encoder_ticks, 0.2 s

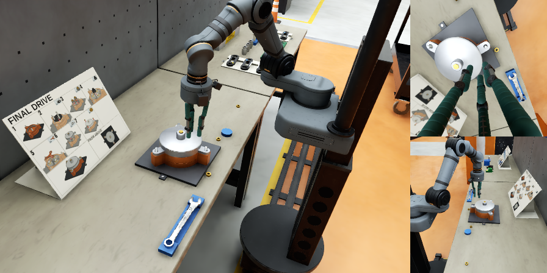R joints 4 -64 31 94 -18 64 -58, 408 329 159, 0 0 -100, -98 -21 0, 29. Torso joints 773. Base. Camera 63 1203 818, 26 -77 -58, -92 -37 8
2090,1316,2398,3119,1846,2781,1382,29,773,0,0,2048

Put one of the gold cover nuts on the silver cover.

2085,1251,2411,3175,1876,2702,1519,29,773,0,0,2048
